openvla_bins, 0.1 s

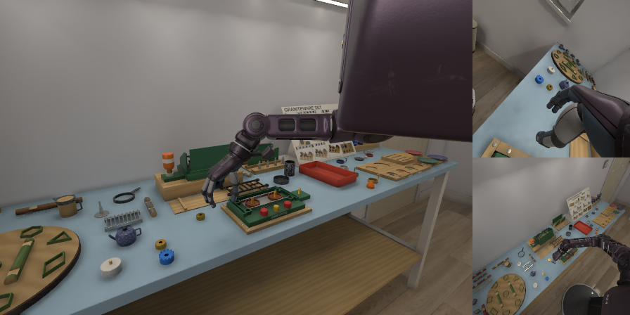R -33 108 575, 1 96 29, -93 12 -35, 42, tips 13 12 104, 20 66 105, 5 67 105, -8 34 56, -18 32 50. Base. Camera 355, -1 -96 -29

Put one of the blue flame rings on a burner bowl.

114 131 116 129 125 127 134 128 128 128 128 128 128 128 128 128 128 128 128 128 128 128 128 128 128
